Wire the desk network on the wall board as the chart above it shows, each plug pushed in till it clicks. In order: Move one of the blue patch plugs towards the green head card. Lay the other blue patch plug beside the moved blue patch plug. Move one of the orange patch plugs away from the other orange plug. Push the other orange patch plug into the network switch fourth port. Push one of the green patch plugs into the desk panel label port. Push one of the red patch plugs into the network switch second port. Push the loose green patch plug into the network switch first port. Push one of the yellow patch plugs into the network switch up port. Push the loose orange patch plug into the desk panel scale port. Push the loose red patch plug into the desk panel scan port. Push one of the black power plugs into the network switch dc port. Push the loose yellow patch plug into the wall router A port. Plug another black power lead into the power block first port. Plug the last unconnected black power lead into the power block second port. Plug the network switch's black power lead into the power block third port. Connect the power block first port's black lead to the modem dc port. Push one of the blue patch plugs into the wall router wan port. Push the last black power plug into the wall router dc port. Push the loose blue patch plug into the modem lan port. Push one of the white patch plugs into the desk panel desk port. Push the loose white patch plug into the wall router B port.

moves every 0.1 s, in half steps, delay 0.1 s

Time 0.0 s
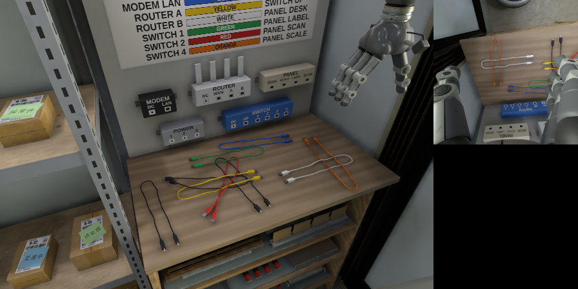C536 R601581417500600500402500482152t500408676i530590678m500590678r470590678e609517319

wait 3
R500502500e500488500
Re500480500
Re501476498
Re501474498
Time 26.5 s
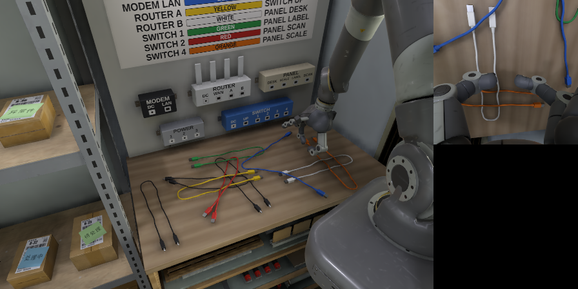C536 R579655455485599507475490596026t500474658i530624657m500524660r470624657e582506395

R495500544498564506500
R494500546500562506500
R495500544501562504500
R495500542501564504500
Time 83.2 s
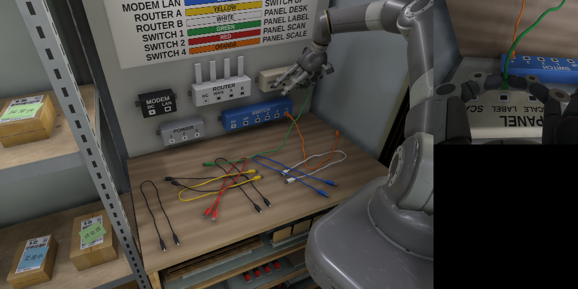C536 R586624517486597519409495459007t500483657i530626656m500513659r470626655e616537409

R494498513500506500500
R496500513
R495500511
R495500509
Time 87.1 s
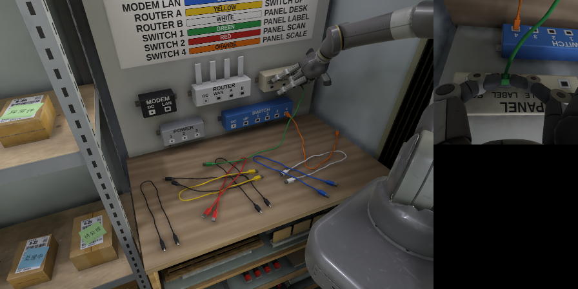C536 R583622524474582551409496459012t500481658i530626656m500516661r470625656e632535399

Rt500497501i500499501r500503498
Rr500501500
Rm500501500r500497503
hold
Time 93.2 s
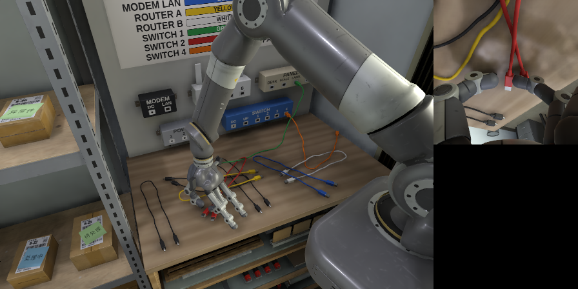C536 R484675399500599483583491446021t500477658i530625657m500521660r470624657e522521380

R487506508
R497504503
R504502499
R508502496
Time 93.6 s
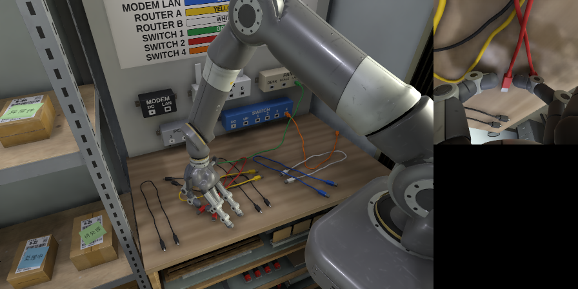C536 R482677401500599483583491446021t500477658i530625657m500521660r470624657e520523380

R506504495
R503506497
Rm500502501
hold
Rm500503501
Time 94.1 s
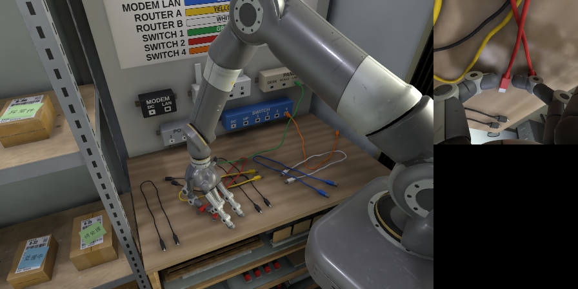C536 R482677401500599483584491446020t500477658i530625657m500520659r470624657e520523380

hold
Rt500504500m500498501
Rt500505500m500497501
Rt500505500m500496501
Rt500504500m500496501
Rt500499500m500501501
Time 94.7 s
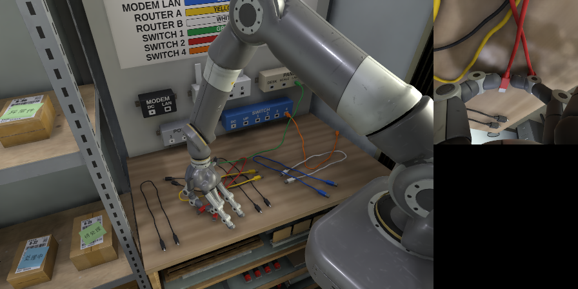C536 R482677400500599483583491446012t500481658i530625657m500517659r470624657e520523380

Rt500506496i500496503m500489494r500498502
Rt500513491i500493506m500478485r500495505
Rt500519487i500493506m500471479r500492506
R499502502t500518489i500492506m500473482r500492507
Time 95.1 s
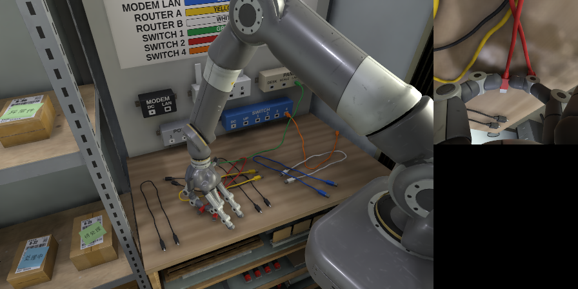C536 R483677400500599483583491446008t500482656i530620661m500514657r470621660e520523380

R499496502t500519489i500492506m500472482r500492506
R500484500i500492506r500492506
R500464500t500517490i500492505m500473483r500492505
R500448500t500514492i500492505m500477486r500492505
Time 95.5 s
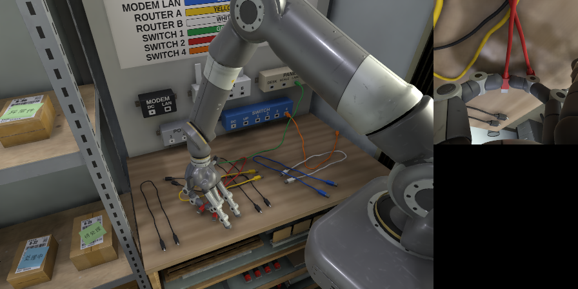C536 R482674400500599483583491446008t500483657i530611668m500514658r470611668e521522380

R500452500t500510494i500492505m500482490r500492505
R500466500t500507496i500492505m500487493r500492505
R500482500i500491504r500492504
Ri500495503r500496502
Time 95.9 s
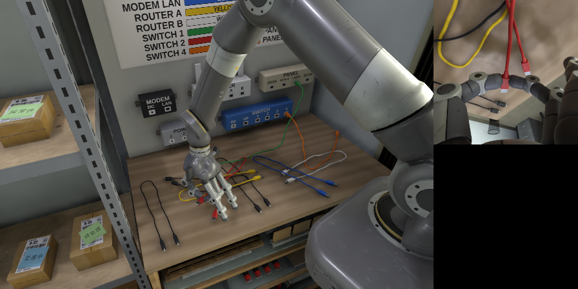C536 R482665400499599484583491446008t500483657i530601674m500514658r470602674e524515376

Ri500497501r500498501
R500500500i500497501r500498501
Ri500499500
R503508503i500498500r500499500
R506518508
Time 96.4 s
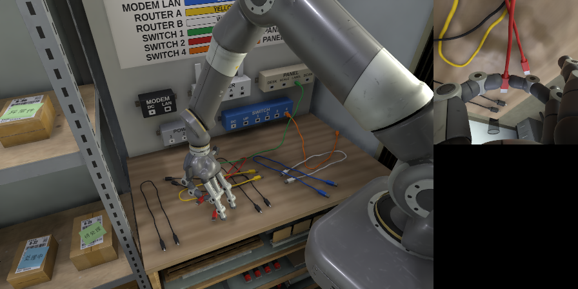C536 R482665400500599483584491446008t500483657i530595676m500514658r470597676e524515376

R508532513501500503500r500499500
R510540516
R507540511t500509495m500485492r500498501
R503534505t500508496m500487494e498522518
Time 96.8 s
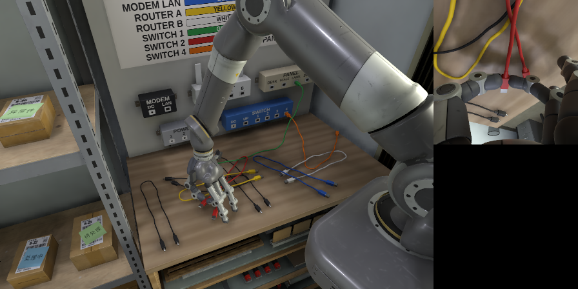C536 R484673403499599484584492446008t500483657i530594676m500514658r470596676e523519380

R500520500
R503512499501500503500t500509495i500499501m500485492
Rt500511494m500482490
Rt500513492m500479487
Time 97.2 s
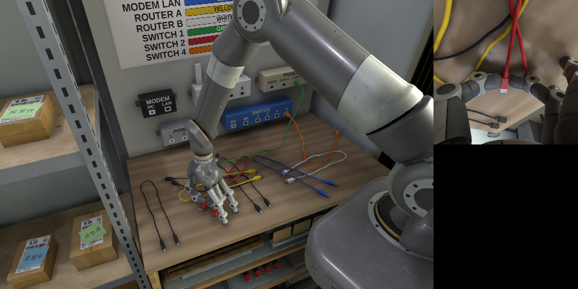C536 R484675404500599484583491446008t500483657i530597675m500514659r470595676e522522382

R503510499t500515491m500476485
Rt500517489m500474482
Rt500519488m500471480
R500500500500500500500
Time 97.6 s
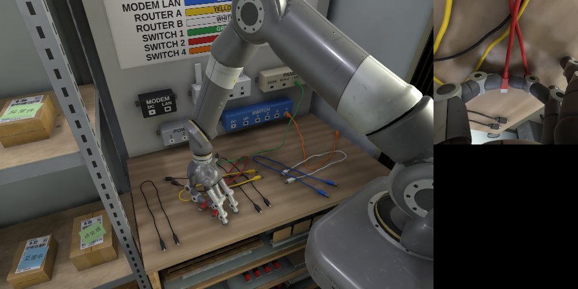C536 R484676404501599484583490446008t500483657i530598674m500514658r470595677e522523381

Rt500520488m500470480
Rm500470479
hold
hold
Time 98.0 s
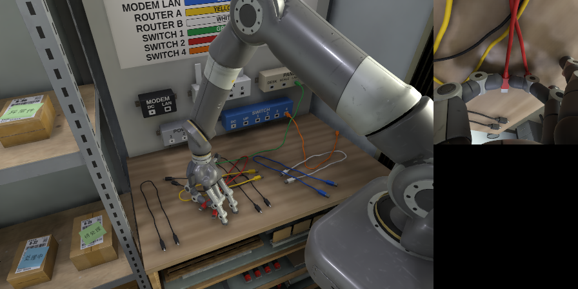C536 R484676404502599483583489446007t500483657i530597675m500514659r470595677e521523381

hold
R500500500500500500500
hold
hold
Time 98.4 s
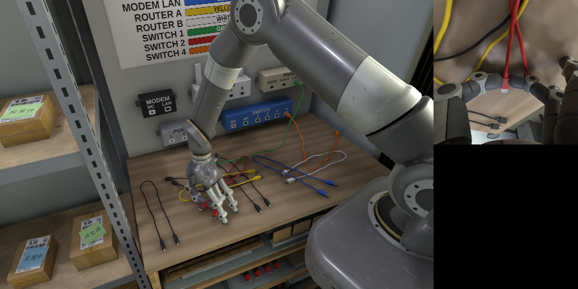C536 R484675404502599483583489446007t500483657i530596675m500514659r470595677e521523381

hold
hold
R502502501501500503500t500511494m500481490
R503508499502500507500t500501499i500499500m500497499
R503510497502500507500t500499500i500499500m500501500
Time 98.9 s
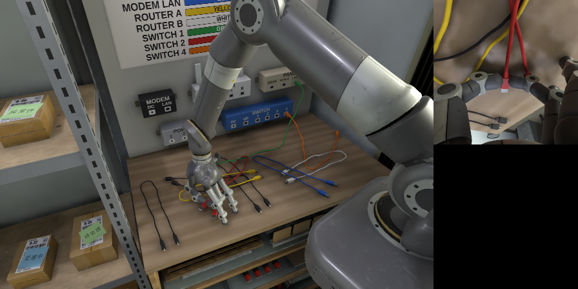C536 R484676404502599484583489446007t500483657i530596675m500514659r470595677e521523381

Rt500497500i500499501m500502500
Rt500497499m500503499
R503508499t500495500i500503499m500504500r500507497
Ri500511494m500504500r500517491
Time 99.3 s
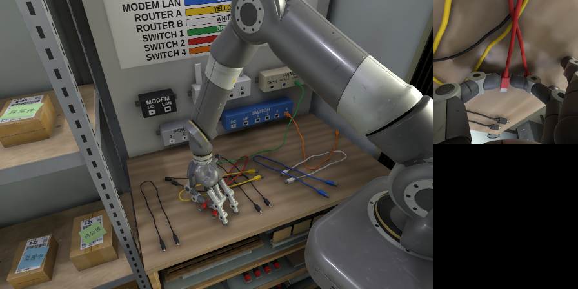C536 R484676404501599484583490446013t500480658i530599674m500517660r470595677e521523381

Ri500520488r500521487
Rr500519487
Ri500517487m500503502r500512491
R501504498501500504500i500508493r500509493
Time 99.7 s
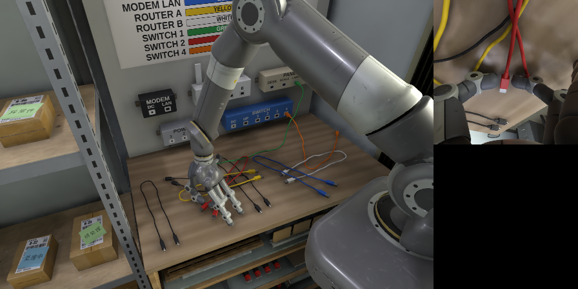C536 R485676404500599484583491446019t500477658i530617664m500519658r470615665e522523382

Ri500504496
Ri500502498m500504502r500503497
R501508498m500504503
Ri500504496r500502498
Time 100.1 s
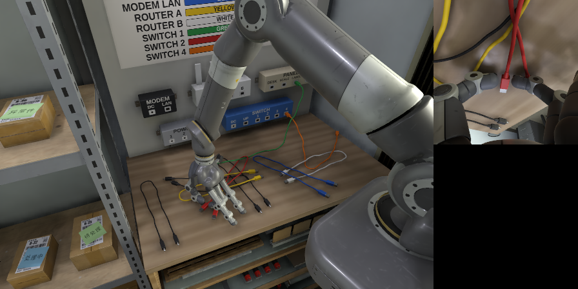C536 R485676404498599484584493446019t500477658i530622660m500519659r470623659e523523382

Rm500504504r500505496
Rm500505504
R499506496i500504496r500502498
hold
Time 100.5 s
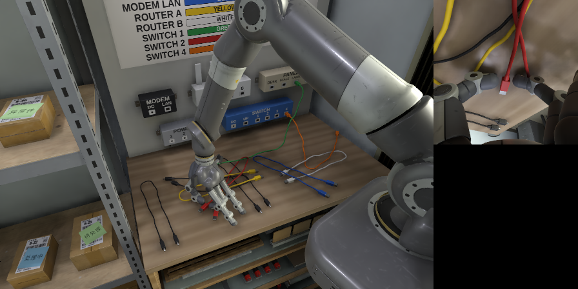C536 R485677404498599484584493446021t500477657i530622660m500521661r470624657e523523383

hold
hold
R499502496m500502502
R498500493
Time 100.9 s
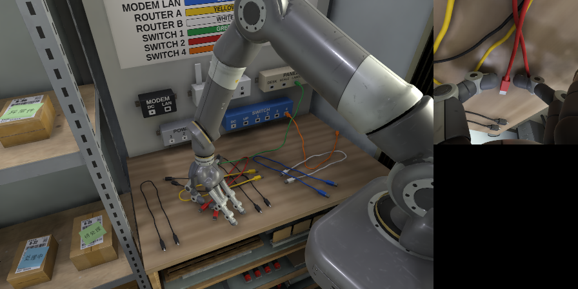C536 R484677404498599484584493446022t500477658i530622660m500522661r470625657e523523382

R498502493m500502501
R497504495m500501500
hold
hold
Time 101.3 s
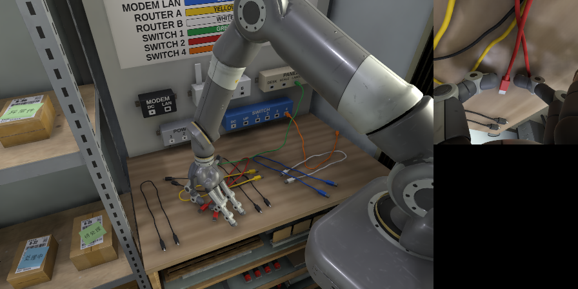C536 R484677403498599484584493446023t500476658i530622660m500522661r470625657e522523382

Rm500499500
R501504498
Rt500501501
Rm500499500
Rt500504500i500503497m500495499
R501502498t500504500m500494499
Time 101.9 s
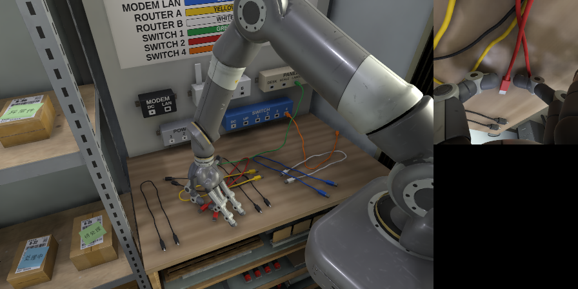C536 R484677403498599484584493446021t500477658i530622660m500521661r470625657e522523382

R501498498t500504500
R498498499t500503500m500495500
Rt500503500m500495500
Rt500502498i500503497m500494497r500499501
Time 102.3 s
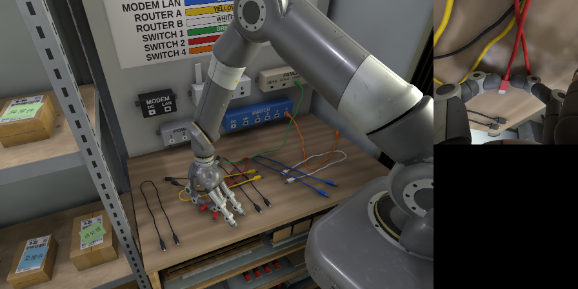C536 R484677403498599484584493446012t500481658i530621660m500516660r470625657e522522382

R499498502t500509494i500500499m500483489r500494505
R500492500t500516489i500497503m500473480r500493506
R500482500t500518488i500494505m500471479r500492506
R500466500t500519488i500494504m500470479r500492506
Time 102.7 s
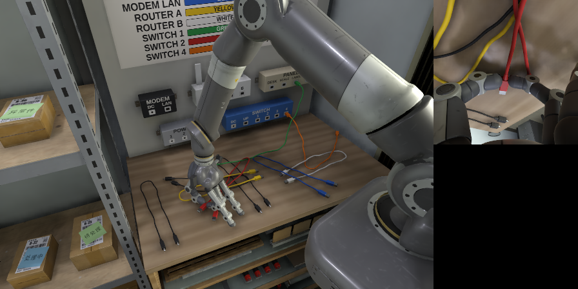C536 R484675403498599484584493445008t500482656i530617664m500514659r470619662e523522381

R500452500t500516491i500492505m500474483r500492506
R500456500t500513493i500492505m500478487r500492505
R500466500t500510495i500492505m500483491r500492505
R500482500t500508496i500492505m500486492r500492505
